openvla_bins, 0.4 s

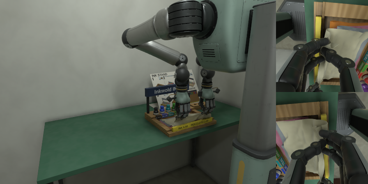R 400 115 1041, 3 96 26, 42 22 -88, 0, tips 0 1 141, 23 3 144, 0 15 148, -23 4 144. L 239 135 975, 4 96 27, -41 -23 88, 0, tips 0 7 145, 23 5 144, 0 -10 149, -23 1 144. Base. Camera 490, -3 -96 -26

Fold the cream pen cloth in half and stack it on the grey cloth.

127 127 130 128 128 128 0 128 128 128 128 128 128 128 128 128 128 128 128 127 127 131 128 128 130 0 128 128 128 128 128 128 128 128 128 128 128 128 128 128 128
